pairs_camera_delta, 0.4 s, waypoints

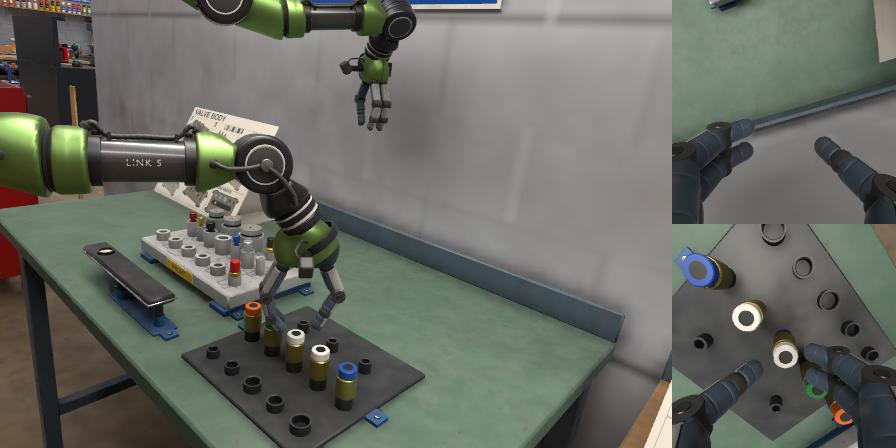R -54 137 703, -12 94 31, -98 -6 -17, 36, tips 0 -27 146, 12 26 147, -12 26 146. L 75 -239 1132, -9 95 31, -39 -32 86, 53, tips 0 36 146, 12 -34 147, -12 -34 147. Base. Camera 440, 9 -94 -32

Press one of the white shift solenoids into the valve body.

R: position x=-1 y=+33 z=+9 rotation rx=+0.1 ry=+0.6 rz=+0.3 grip=-1 thumb thumb_x=+0 thumb_y=+0 thumb_z=+0 index index_x=+0 index_y=+0 index_z=+0 middle middle_x=+0 middle_y=+0 middle_z=+0 | L: position x=+0 y=+0 z=+1 rotation rx=+0.0 ry=+0.1 rz=+0.0 grip=+1 thumb thumb_x=+0 thumb_y=+1 thumb_z=+0 index index_x=+0 index_y=+0 index_z=+0 middle middle_x=+0 middle_y=-1 middle_z=+0 | base forward=+0 left=-1 turn_left=+0.0
